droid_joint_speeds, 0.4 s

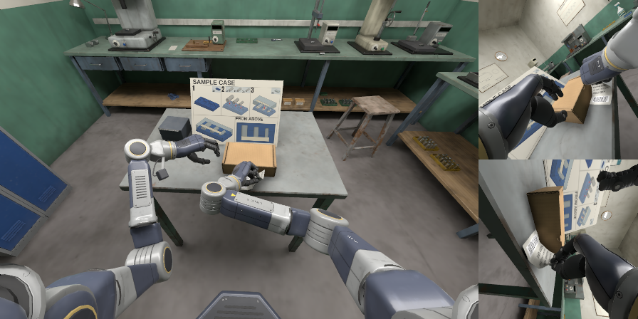R joints -5 47 -73 78 -23 -109 41, 520 -45 57, 23 -73 -64, 97 12 21, 0, tips 16 41 124, 23 49 125, 6 50 125, -10 43 56, -22 42 51. L joints 10 31 7 85 65 -87 -62, 561 120 127, 28 -50 -82, -41 71 -57, 30, tips 15 -24 124, 24 -69 125, 7 -69 125, -10 -41 66, -21 -39 59. Torso joints 552. Base. Camera 114 4 593, 69 2 -73, 3 -100 0

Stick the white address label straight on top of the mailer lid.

[-0.05, 0.05, 0.07, 0.04, 0.03, -0.05, -0.01, 1.00, 0.000, 0.000, 0.000, 0.000, 0.000, 0.000, 0.000, 0.000, 0.000, 0.000, 0.000, 0.000, 0.000, 0.000, 0.000, 0.00, 0.00, 0.00, 0.00, 0.00, 0.00, 0.00, 0.69, 0.000, 0.000, 0.000, 0.000, 0.000, 0.000, 0.000, 0.000, 0.000, 0.000, 0.000, 0.000, 0.000, 0.000, 0.000, 0.000, 0.000, 0.000, 0.000]
